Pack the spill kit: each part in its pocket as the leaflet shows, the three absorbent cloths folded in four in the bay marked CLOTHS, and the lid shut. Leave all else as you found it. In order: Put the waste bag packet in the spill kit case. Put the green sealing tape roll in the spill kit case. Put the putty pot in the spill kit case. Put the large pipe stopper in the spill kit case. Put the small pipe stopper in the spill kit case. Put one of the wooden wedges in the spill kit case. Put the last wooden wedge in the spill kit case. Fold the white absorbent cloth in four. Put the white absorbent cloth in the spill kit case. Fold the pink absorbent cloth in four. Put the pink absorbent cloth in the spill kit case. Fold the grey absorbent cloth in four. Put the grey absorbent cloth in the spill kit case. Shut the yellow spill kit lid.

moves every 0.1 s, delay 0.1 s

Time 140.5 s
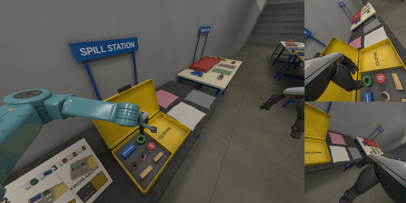C537 R598558305500600500517500599096t515488623i521606624m504606625e634549234 L489604332500600500482500402032t515477625i521430625m504430626e411550309

B511464523
B512460526
B513457529
B514453531
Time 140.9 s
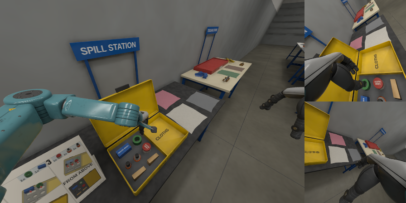C537 R598558305500600500517500599096t515488623i521606624m504606625e634549234 L489604331500600500482500402032t515477625i521430625m504430626e411550309

B516450533
B517446535
B518443537
B519441539
